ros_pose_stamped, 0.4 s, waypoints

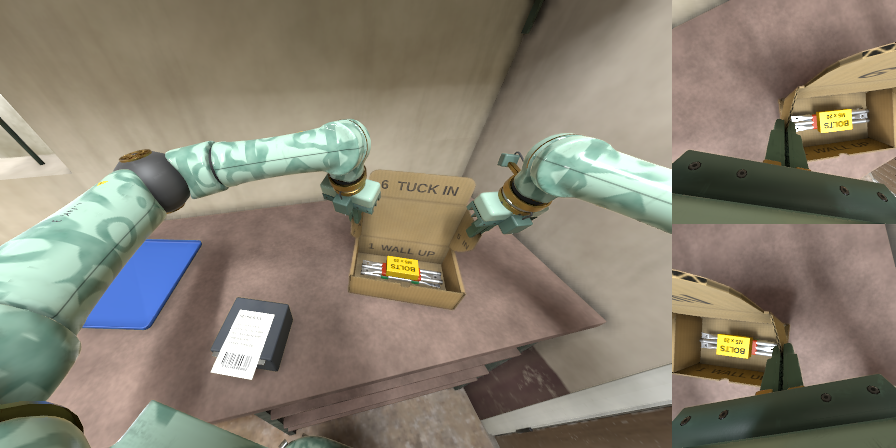R 567 -180 1028, 30 14 -95, 40 -92 -1, 2. L 543 85 1028, 31 -9 -95, -24 -97 1, 2. Base. Head 15 43. Camera 147 22 1379, 70 20 -68, 27 -96 0
right_pose: {position: {x: 0.5672, y: -0.1798, z: 1.0283}, orientation: {x: -0.966, y: -0.200, z: -0.161, w: 0.038}}
right_gripper: {position: 0.0020}
left_pose: {position: {x: 0.5434, y: 0.0849, z: 1.0281}, orientation: {x: 0.979, y: -0.120, z: 0.160, w: 0.027}}
left_gripper: {position: 0.0021}
base: {forward: 0.0000, left: 0.0000, turn_left: 0.000}
head: {pan: 0.271, tilt: 0.751}

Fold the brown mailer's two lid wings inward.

right_pose: {position: {x: 0.5639, y: -0.1672, z: 1.0289}, orientation: {x: -0.984, y: -0.061, z: -0.166, w: 0.014}}
right_gripper: {position: 0.0029}
left_pose: {position: {x: 0.5415, y: 0.0726, z: 1.0267}, orientation: {x: 0.987, y: 0.024, z: 0.160, w: 0.001}}
left_gripper: {position: 0.0019}
base: {forward: 0.0001, left: -0.0001, turn_left: 0.000}
head: {pan: 0.284, tilt: 0.749}
